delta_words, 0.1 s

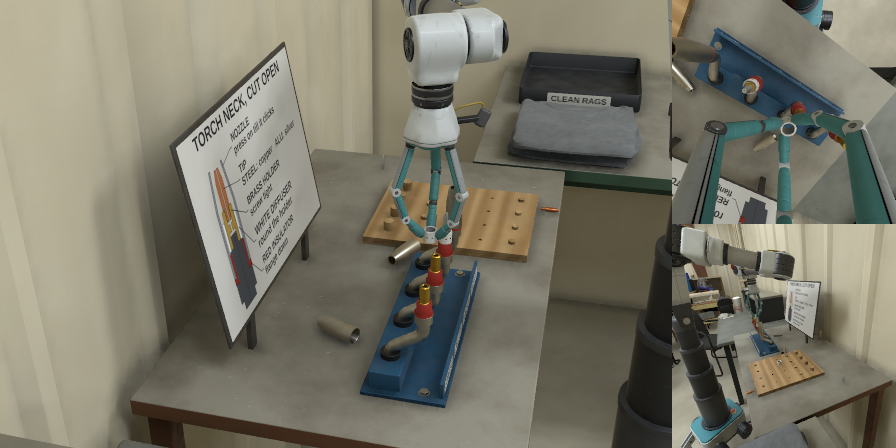R 128 664 1195, 1 100 -3, -24 -2 -97, 14, tips 0 -9 199, 15 9 200, -13 8 199. Base. Camera 869, -1 48 88, 100 2 0

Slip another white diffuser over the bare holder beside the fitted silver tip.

R right 8 down 6 near 24 tipaway 0 close 14t500507498i483493494m516493494
